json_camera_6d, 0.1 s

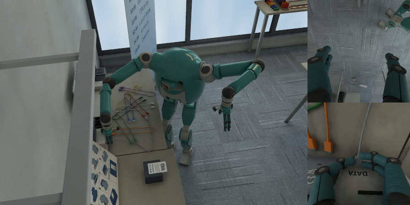R -314 271 1966, 1 72 69, 24 67 -71, 9, tips 0 -15 130, 12 9 131, -12 13 131. L 445 114 1765, 5 73 68, -12 -67 73, 126, tips 0 75 145, 12 -74 147, -12 -74 147. Base. Camera 2312, -5 -73 -69
{"right": {"position": [-0.314, 0.271, 1.966], "rotation": [0.971, -0.173, 0.167, 0.240, 0.667, -0.705], "gripper": 0.009, "thumb": [0.000, -0.015, 0.130], "index": [0.012, 0.009, 0.131], "middle": [-0.012, 0.013, 0.131]}, "left": {"position": [0.445, 0.114, 1.765], "rotation": [-0.992, 0.117, -0.056, -0.120, -0.670, 0.733], "gripper": 0.126, "thumb": [0.000, 0.075, 0.145], "index": [0.012, -0.074, 0.147], "middle": [-0.012, -0.074, 0.147]}, "base": [0.000, 0.000, 0.000]}

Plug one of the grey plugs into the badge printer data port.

{"right": {"position": [-0.325, 0.271, 1.965], "rotation": [0.972, -0.168, 0.161, 0.233, 0.668, -0.706], "gripper": 0.000, "thumb": [0.000, -0.003, 0.123], "index": [0.012, -0.001, 0.126], "middle": [-0.012, 0.002, 0.125]}, "left": {"position": [0.444, 0.115, 1.765], "rotation": [-0.991, 0.118, -0.054, -0.120, -0.670, 0.732], "gripper": 0.126, "thumb": [0.000, 0.075, 0.145], "index": [0.012, -0.074, 0.147], "middle": [-0.012, -0.074, 0.147]}, "base": [0.000, 0.000, 0.000]}
